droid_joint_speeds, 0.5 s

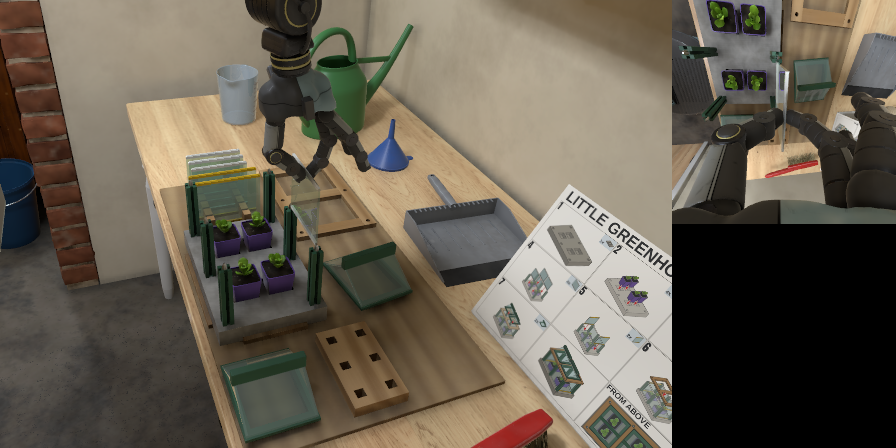R joints -20 22 -4 118 -2 32 17, 634 165 288, 15 0 -99, 99 3 15, 0, tips 0 -11 175, 30 96 176, 0 9 177, -30 95 176. Torso joints 571. Base. Camera 339 -653 787, 33 75 -57, 93 -36 6

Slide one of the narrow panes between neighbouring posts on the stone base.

[0.00, 0.03, 0.00, 0.01, 0.00, -0.04, 0.00, 1.00, 0.000, 0.000, 0.000, 0.000, 0.000, 0.000, 0.000, 0.000, 0.000, 0.000, 0.000, 0.000, 0.000, 0.000, 0.000, 0.000]
